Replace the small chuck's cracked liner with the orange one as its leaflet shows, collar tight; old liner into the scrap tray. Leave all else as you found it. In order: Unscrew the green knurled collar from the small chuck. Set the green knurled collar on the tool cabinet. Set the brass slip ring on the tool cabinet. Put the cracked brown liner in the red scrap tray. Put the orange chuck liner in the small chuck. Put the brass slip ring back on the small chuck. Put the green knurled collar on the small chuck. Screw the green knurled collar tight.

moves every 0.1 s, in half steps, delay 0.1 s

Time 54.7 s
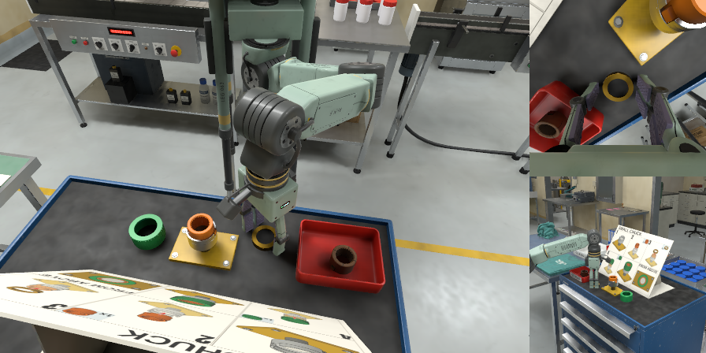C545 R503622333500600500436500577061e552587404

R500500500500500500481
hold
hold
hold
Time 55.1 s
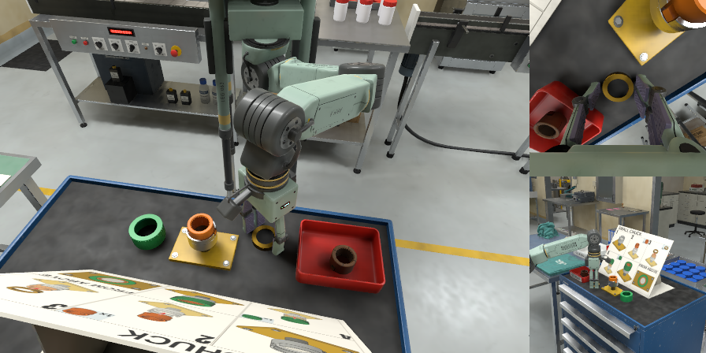C545 R503622333500600500436500577049e552587404

hold
hold
hold
hold
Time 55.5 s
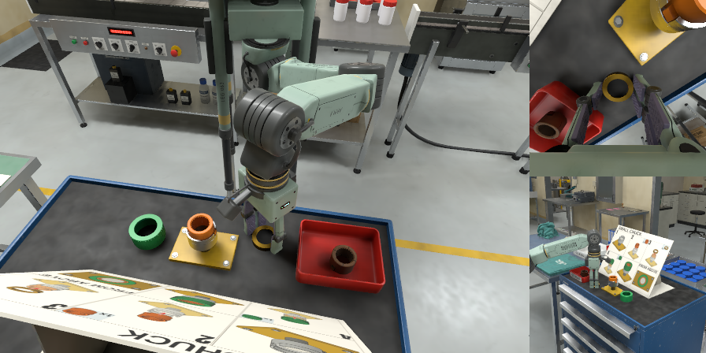C545 R503622333500600500436500577048e552587404

R498472501
R498440501
R493412500
R483404497
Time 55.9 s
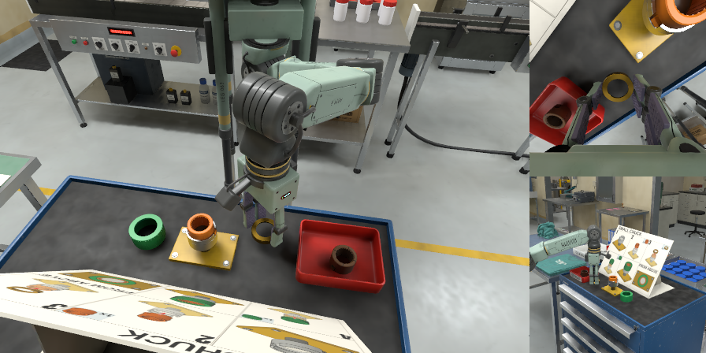C545 R503612333500600500436500577048e549582404

R454422491
R425448485
R404476480
R400494480
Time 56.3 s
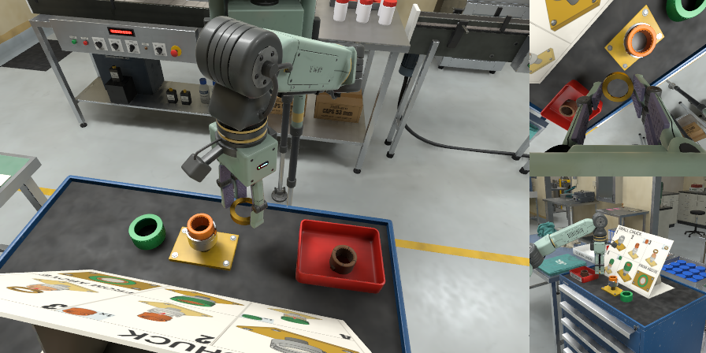C545 R492600331500600500437500577048e539577401

R418508485
R440516489
R473514493
hold
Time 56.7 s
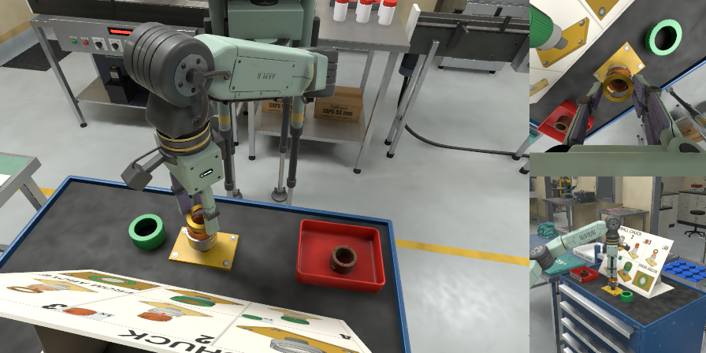C545 R476602328501600500437500577048e524577395

R500500500
hold
hold
R500504500
R500508500
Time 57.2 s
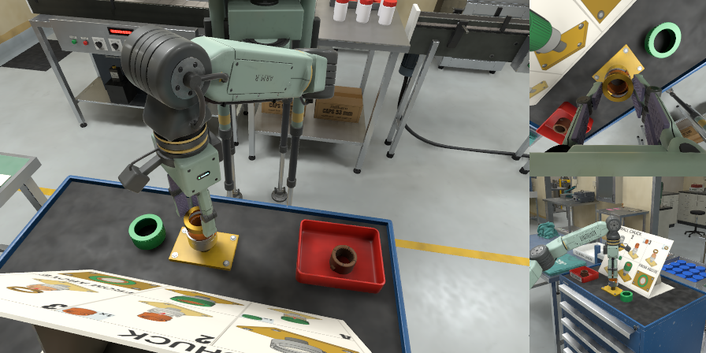C545 R476602328500600500436500577048e525577395

R500510500
R500510500
R500508500
R500508500
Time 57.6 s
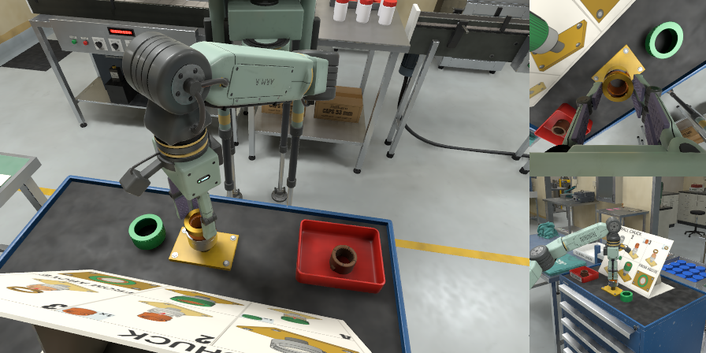C545 R476604328500600500436500577048e526578395

R500506500
hold
hold
R500500500500500500512
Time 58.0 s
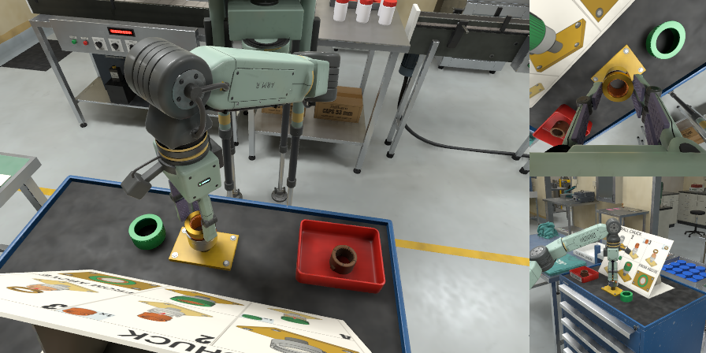C545 R476605328500600500436500577048e526578395

hold
hold
hold
hold
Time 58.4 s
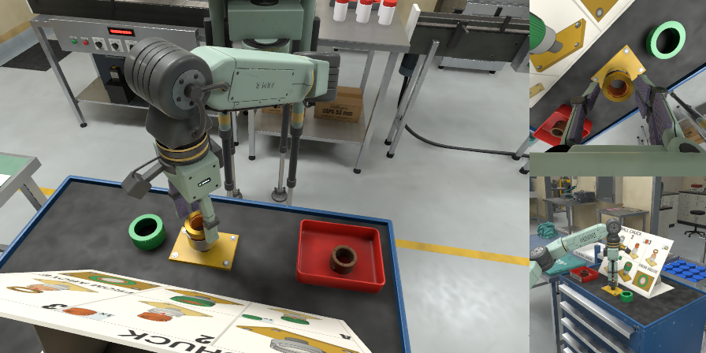C545 R476605328500600500436500577060e526578395

hold
R500492500
R500478500
R494470502500488500516
R486474505500468500500
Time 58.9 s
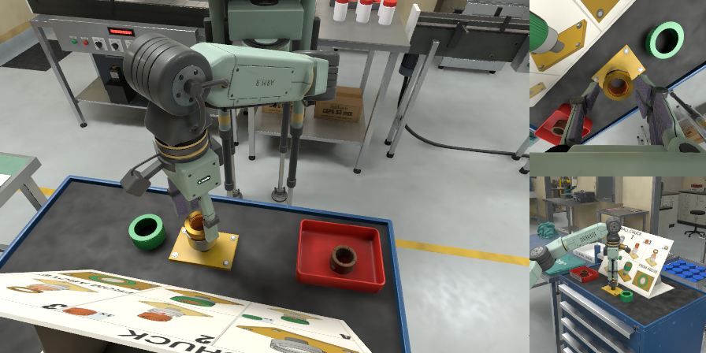C545 R476602328500600500436500577060e524576395

R476482505500448500500
R467490506500432500500
R461498508500426500500
R458500510500422500500
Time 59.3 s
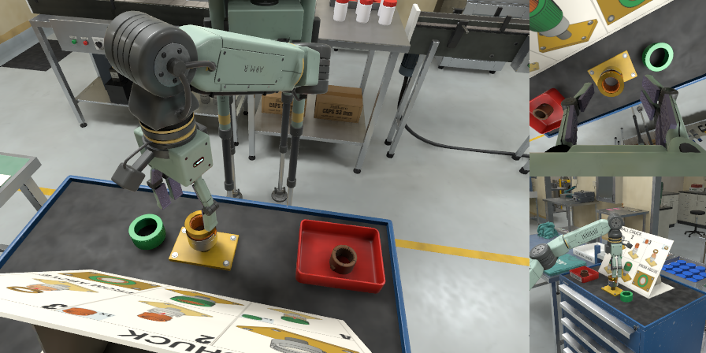C545 R472599329500600500415500552076e520574395

R460500509500422500500
R460498509500424500500
R460500509500422500500
R460500509500422500500
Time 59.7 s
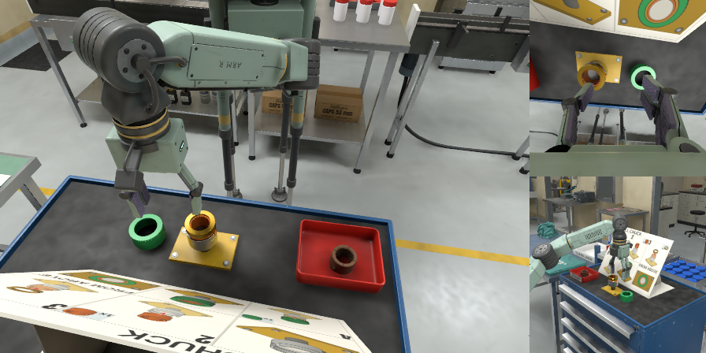C545 R463599331500600500400500499076e515572395

R460502509498422501500
R460508509498424501500
R464520508500424500500
R469534508501422502500
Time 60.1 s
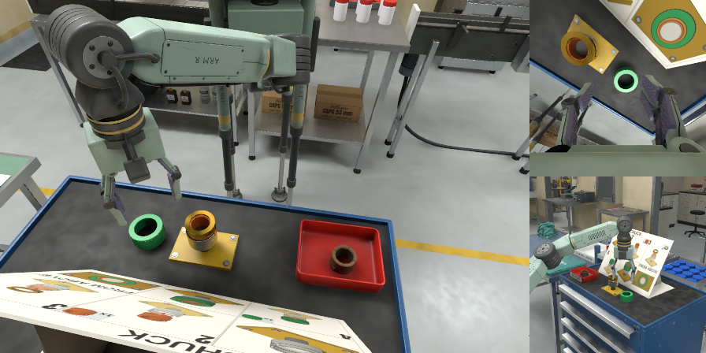C545 R455599333500600500416500446076e511571396

R475546506501432502500
R488554504500448500500
R494548502500466500500
R498528501
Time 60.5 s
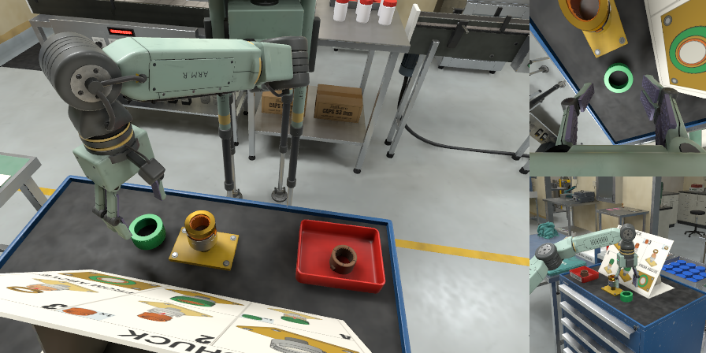C545 R450610334501600500453500412076e512573395

R500512500
hold
hold
R500500500
